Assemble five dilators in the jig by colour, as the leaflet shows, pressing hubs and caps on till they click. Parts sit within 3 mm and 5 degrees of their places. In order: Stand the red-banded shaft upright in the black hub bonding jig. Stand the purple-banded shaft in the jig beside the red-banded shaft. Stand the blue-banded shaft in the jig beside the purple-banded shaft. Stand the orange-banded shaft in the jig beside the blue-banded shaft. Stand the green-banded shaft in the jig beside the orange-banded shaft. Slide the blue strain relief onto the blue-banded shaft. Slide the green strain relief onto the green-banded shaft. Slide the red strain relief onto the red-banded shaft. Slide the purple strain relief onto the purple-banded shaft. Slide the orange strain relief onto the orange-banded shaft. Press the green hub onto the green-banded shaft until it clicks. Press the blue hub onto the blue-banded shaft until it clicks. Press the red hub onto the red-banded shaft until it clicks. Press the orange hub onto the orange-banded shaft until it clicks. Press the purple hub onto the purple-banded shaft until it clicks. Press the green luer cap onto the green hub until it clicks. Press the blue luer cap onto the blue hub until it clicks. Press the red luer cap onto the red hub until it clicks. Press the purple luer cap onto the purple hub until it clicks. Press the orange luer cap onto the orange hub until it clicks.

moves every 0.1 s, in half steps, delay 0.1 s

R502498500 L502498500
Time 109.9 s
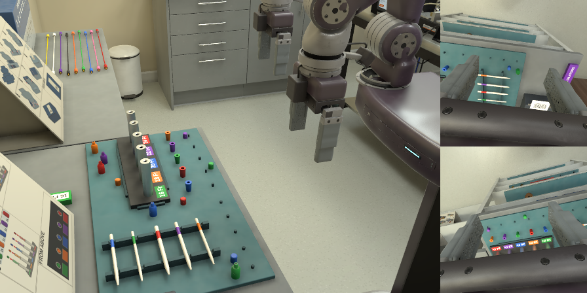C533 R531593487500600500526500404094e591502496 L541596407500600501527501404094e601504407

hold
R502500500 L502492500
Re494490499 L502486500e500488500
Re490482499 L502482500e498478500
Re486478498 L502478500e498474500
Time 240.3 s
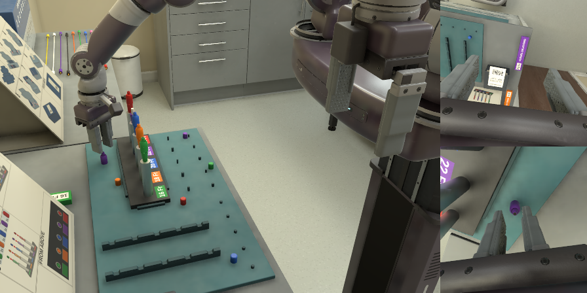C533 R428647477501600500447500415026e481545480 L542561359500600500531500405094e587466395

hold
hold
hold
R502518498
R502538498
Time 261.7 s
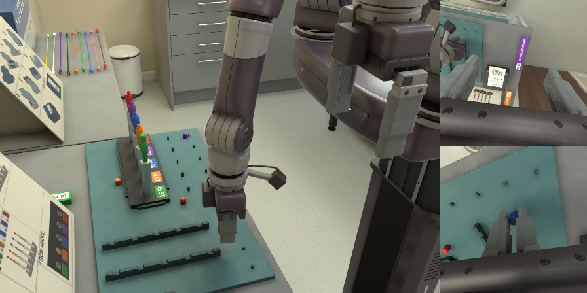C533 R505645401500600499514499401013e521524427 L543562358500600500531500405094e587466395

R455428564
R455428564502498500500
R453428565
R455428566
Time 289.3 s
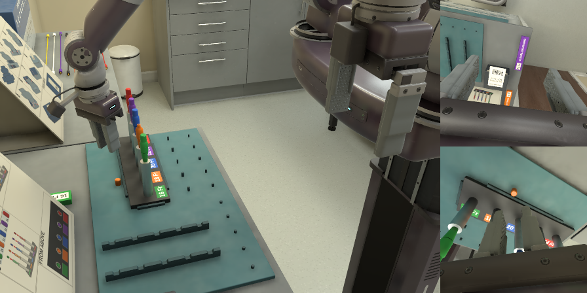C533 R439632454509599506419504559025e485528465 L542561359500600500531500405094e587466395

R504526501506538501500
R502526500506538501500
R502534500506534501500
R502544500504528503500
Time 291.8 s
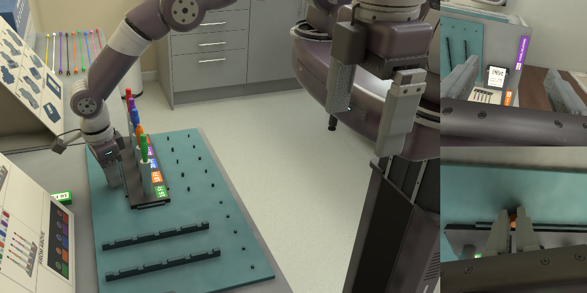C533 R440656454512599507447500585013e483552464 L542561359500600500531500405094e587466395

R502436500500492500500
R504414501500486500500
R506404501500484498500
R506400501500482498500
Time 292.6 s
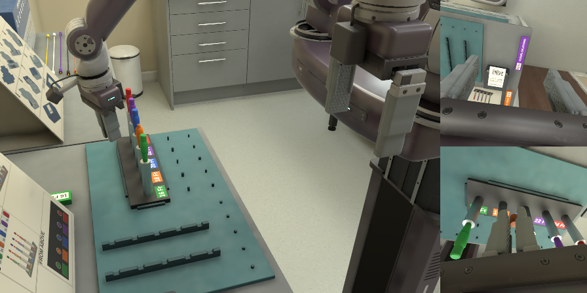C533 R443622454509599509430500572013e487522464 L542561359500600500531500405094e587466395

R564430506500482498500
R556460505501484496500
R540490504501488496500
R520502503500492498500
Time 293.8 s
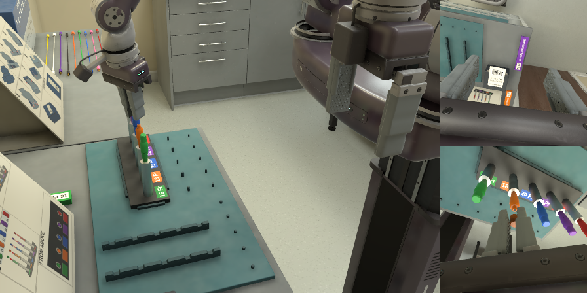C533 R456611455508599511420500560013e498504465 L542561359500600500531500405094e587466395

hold
hold
R502510500
R500522500
R500524502
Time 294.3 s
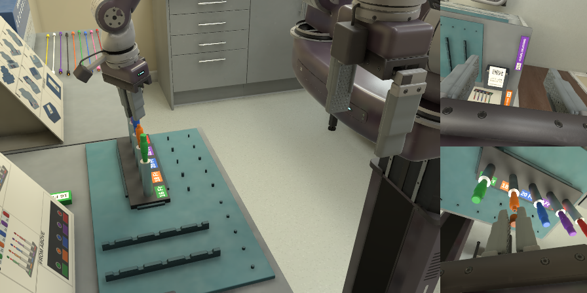C533 R456612455508599511420500560013e497505464 L543561359500600500531500405094e587466395

R502520502
R502510500
R502502500
hold
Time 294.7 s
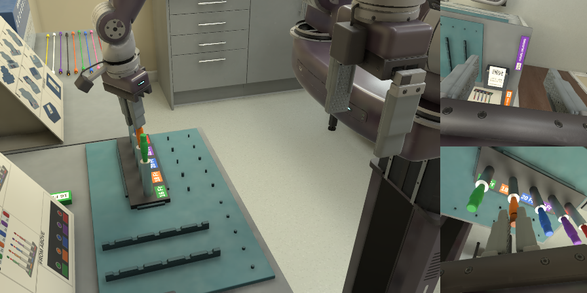C533 R455616455509599511420500560013e496508464 L542561359500600500531500405094e587466395

hold
hold
hold
R500498502
hold
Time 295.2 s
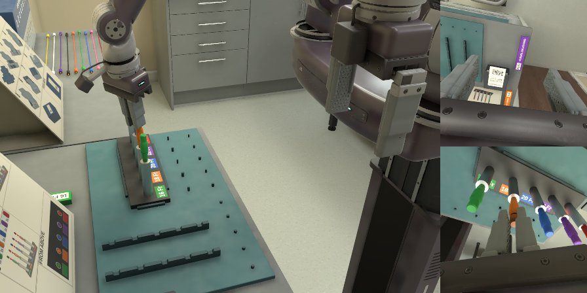C533 R456616455508599511420500560013e496508464 L542561359500600500531500405094e587466395

hold
R502498500
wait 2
R502508500
R502514500
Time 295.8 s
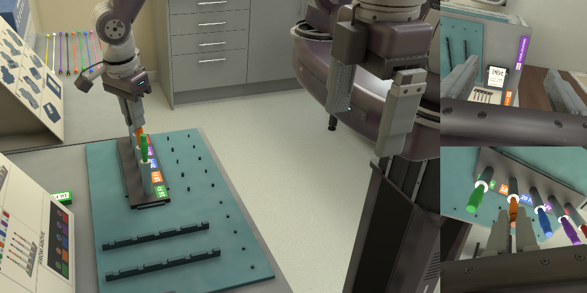C533 R455616455508599511420500560013e496508464 L542561359500600500531500405094e587466395

R502514502
R504514503
R504514503
R504512503
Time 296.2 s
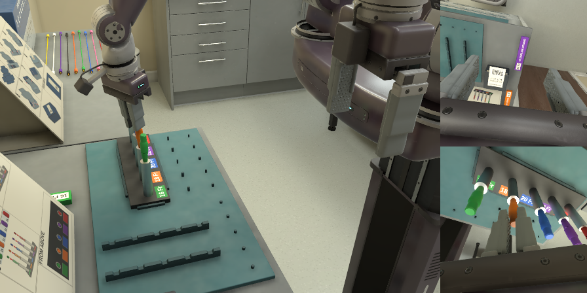C533 R455617455508599511420500560013e495509464 L543561358500600500531500405094e587465395

R502504502
R502494502
R504490503
R504488503
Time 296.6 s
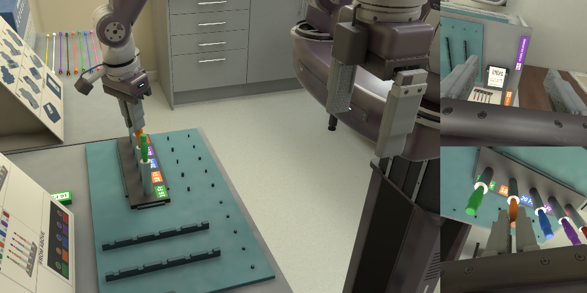C533 R455617455508599511420500560013e495509464 L542562359500600500531500405094e587466395

hold
hold
hold
hold
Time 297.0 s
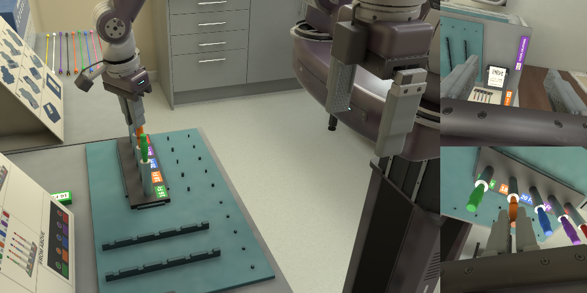C533 R455616455508599511420500560013e496508464 L543561359500600500531500405094e587466395

R500504500
R502510500
hold
hold
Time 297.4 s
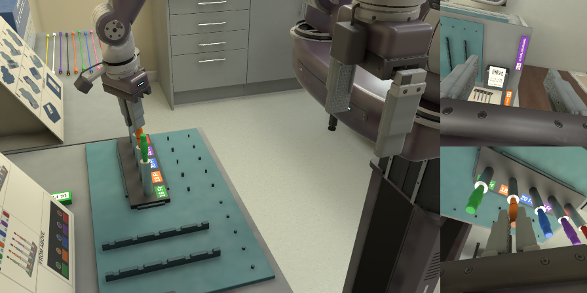C533 R455617455508599511420500560013e495509464 L542561359500600500531500405094e587466395

hold
hold
R502500502500500500538
hold
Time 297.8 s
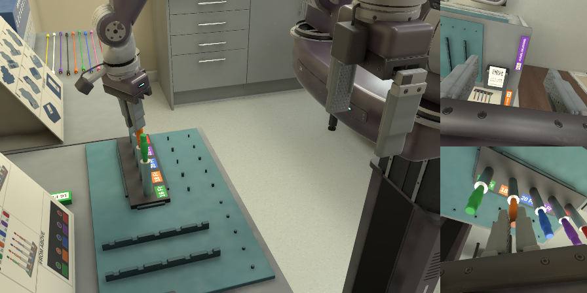C533 R455617455508599511420500560015e495509464 L542561359500600500531500405094e587466395

hold
R502498500
R502492500
R506464501
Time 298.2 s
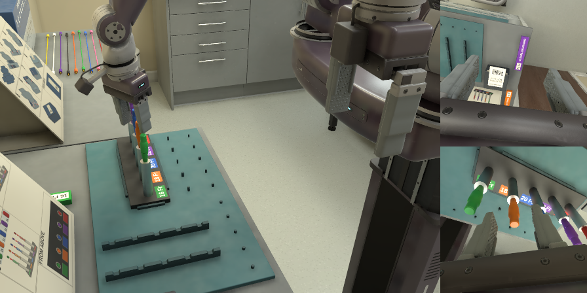C533 R455618455508599511420500560051e495509464 L542561359500600500531500405094e587466395

R513436504498500502500
R541432511493500507500
R570442519486500510500
R575456522486500510500
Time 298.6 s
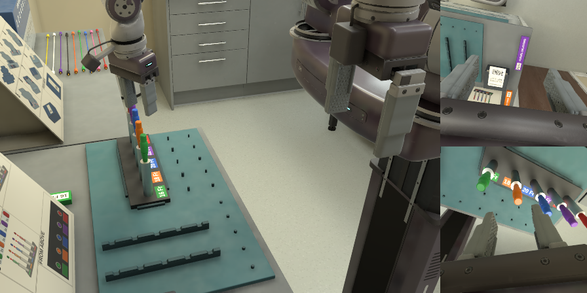C533 R461606456505600507420500560051e502499466 L542562358500600500531500405094e587466395

R562468518489500506500
R535484510493500503500
R512496504
R502500500
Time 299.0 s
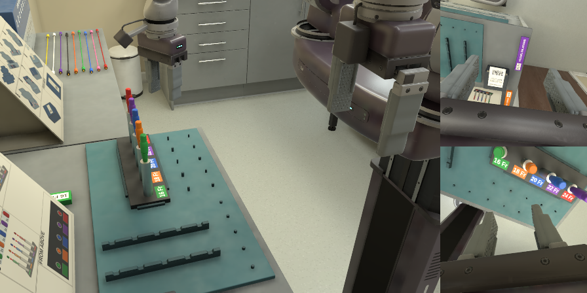C533 R472600460499600500420499560051e514488472 L543561359500600500531500405094e587466395

hold
hold
hold
hold
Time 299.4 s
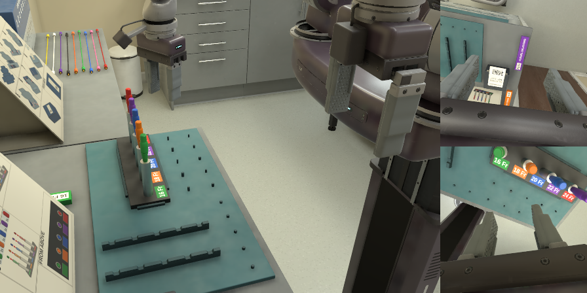C533 R471600459500600500420500560051e514488472 L542561359500600500531500405094e587466395

hold
hold
hold
hold
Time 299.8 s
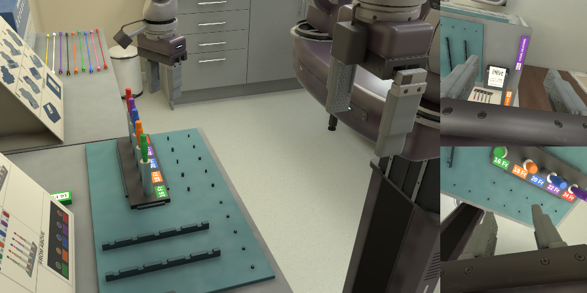C533 R471600460500600500420500560051e514488472 L542561359500600500531500405094e587466395

hold
hold
hold
hold
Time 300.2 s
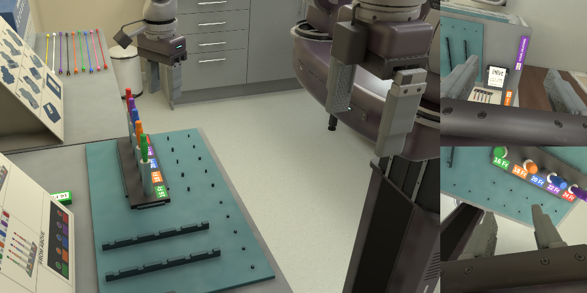C533 R471600460500600500420500560051e514488472 L542561359500600500531500405094e587466395

done
